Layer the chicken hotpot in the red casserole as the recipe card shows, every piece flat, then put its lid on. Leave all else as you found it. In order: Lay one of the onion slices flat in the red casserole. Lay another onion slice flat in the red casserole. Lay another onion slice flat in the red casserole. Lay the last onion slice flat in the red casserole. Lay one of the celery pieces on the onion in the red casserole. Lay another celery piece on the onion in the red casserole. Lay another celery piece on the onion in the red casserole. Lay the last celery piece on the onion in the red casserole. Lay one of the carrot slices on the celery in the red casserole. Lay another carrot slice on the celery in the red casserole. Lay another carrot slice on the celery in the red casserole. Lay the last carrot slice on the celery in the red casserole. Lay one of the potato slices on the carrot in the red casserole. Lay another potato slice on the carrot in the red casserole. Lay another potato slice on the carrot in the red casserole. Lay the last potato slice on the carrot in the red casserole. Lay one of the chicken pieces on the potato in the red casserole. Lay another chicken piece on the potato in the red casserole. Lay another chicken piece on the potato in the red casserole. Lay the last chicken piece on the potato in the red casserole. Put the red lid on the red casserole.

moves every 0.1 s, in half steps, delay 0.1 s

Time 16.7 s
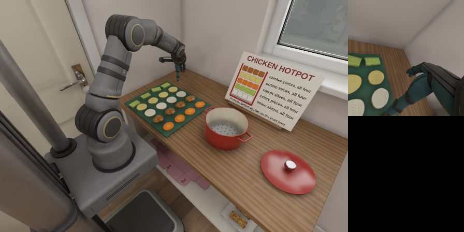C542 R502620469501600500528500596081t513490603i518589604m503590605e463538382

R504570493t500505501i500497501m500498500
R504586493t500519502i500488502m500493500
R504586493t500503500i500497500m500497500
R502570494t500509501i500495501
R502542494t501520499i500488500m500492500
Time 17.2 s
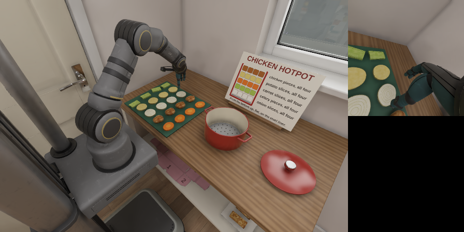C542 R503634468499600500528500596062t513504606i518577607m503581605e468543384

Rt500496499i500502499m500499500
Rt500506500i500497500m500496500
Rt500486499i500508499m500503500
R502498501t500491499i500504499m500502500
Ri500504499
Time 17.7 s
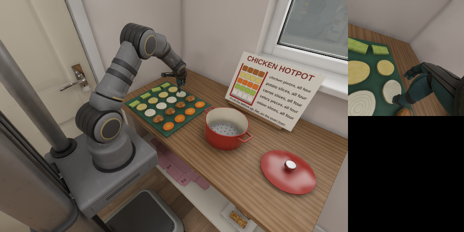C542 R503639467499600500528500596055t513509606i518575607m504577605e471545385

hold
Rt500497500i500502500m500501500
R501504498t500498500
R499508497
R499512497
R498512499
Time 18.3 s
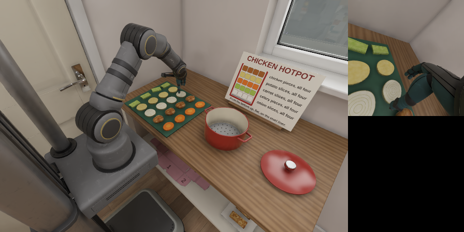C542 R503640467499600500528500596069t513499605i518580606m503580605e471545385

R500514500
R501514498
R501512498
R501512498
R500512500
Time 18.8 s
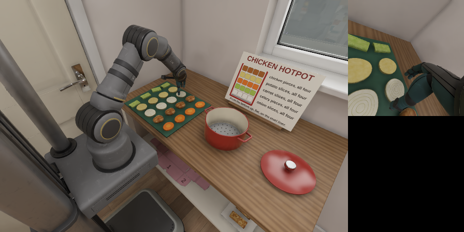C542 R502643467499600500528500596069t513499605i518580606m503580605e472547386

R501512498
R501512498
R501512498
R500514500
R502512501
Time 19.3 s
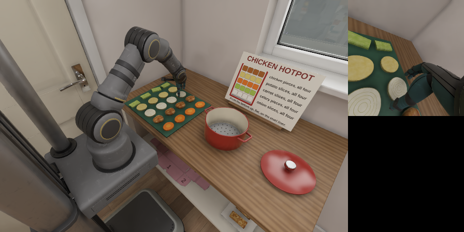C542 R502646467499600500528500596069t513499605i518580606m503580605e473548387

R501512498
R501512498
R501514498
R500514500
R500512500
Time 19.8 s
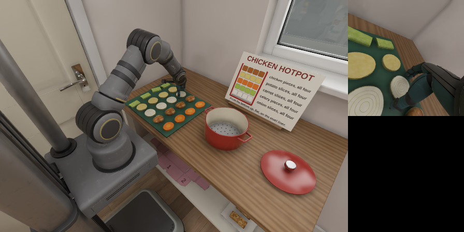C542 R502649467499600500528500596069t513499605i518580606m503580605e474550387

R500512500
R503512499
R501498498m500501500
R501498498
hold
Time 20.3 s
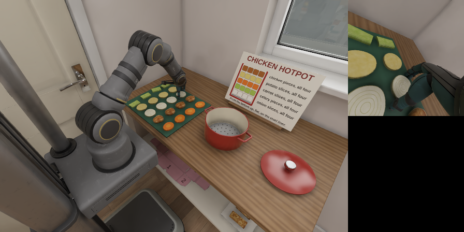C542 R502650467500600501528499596069t513498605i518580606m504579605e475551387

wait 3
Rt500501500m500498500
Rt500507500i500494500m500492500
Rt500511500i500490500m500488500
Rt500511500i500490500m500488500
Rt500508500i500491500m500495500
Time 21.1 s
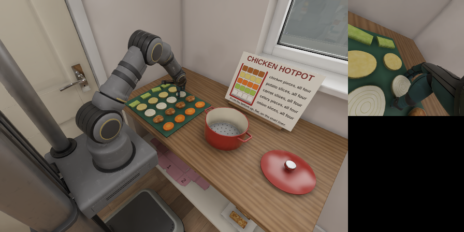C542 R502650467500600500528500596058t513504605i518575606m504574605e475551388

Rt500501500i500502500m500500499
Rt500506500i500501500m500499500
hold
Ri500497500m500497500
Ri500496500m500496500
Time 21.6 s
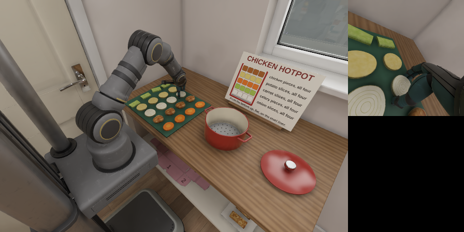C542 R502650467499600500528500596054t513506605i518573606m503573605e475551388

Rt500505500
Rt500506500
Rm500496500
hold
R501498498
R501482498
R503462497
R508434488
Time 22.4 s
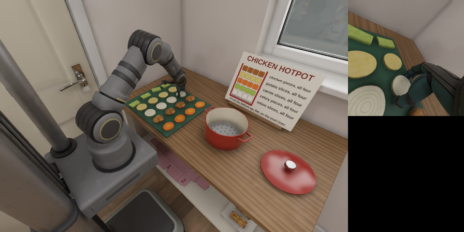C542 R502650467499600500528500596053t513507605i518572606m503572605e475550387

R517414474
R535410448
R550420422
R563440401500502500500
R570458389
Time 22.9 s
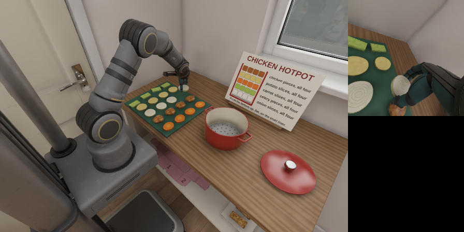C542 R507634460500600500528500596053t513507605i518572606m503572606e472540378

R573468385
R575472384
R575474384498502499500
R575474384
R574474383
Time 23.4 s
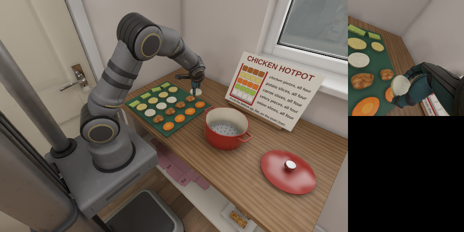C542 R522626436500600500529500596053t513507605i518572606m503572606e477534360

R574474383500502500500
R574474382
R575474384
R575476384e507502462
R573482385
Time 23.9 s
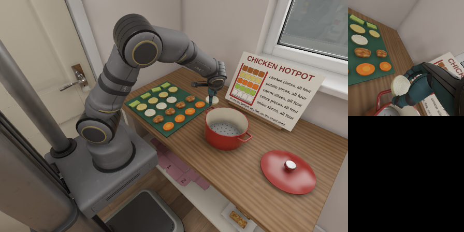C542 R538620411500600500530500595053t513507605i518572606m503572606e478533347

R569494390500502500500
R563510403
R547526429
R530538455
R513532479
